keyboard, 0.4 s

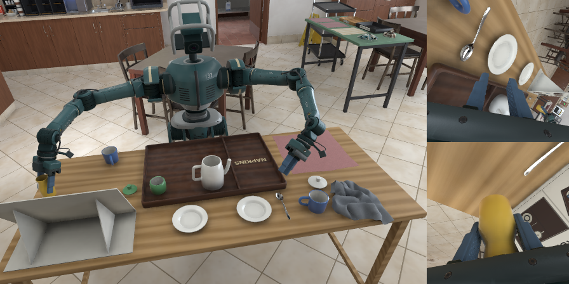R -692 756 836, -20 90 -38, 87 -1 -50, 50. L 250 729 868, -58 71 -40, -58 -71 -40, 30. Base. Camera 863, -2 56 83, 100 4 0

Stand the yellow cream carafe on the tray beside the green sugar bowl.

R> d61 r19 w25 q8 x5
